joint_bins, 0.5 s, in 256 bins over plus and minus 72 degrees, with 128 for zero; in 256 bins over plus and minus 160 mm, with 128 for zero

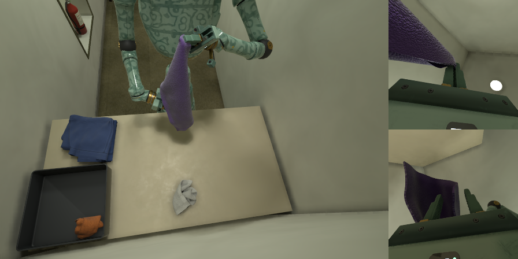R joints 2 9 -10 88 105 -77 117, 395 -49 296, 26 93 -27, -96 27 1, 51. L joints 51 30 -59 126 135 29 25, 426 -30 742, 53 -71 47, 18 64 75, 3. Torso joints 619. Base. Camera 940 -111 1186, -40 14 -90, 13 99 10

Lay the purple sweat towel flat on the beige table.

129 127 128 127 127 128 128 28 128 128 128 128 128 128 128 0 128 128 128 128
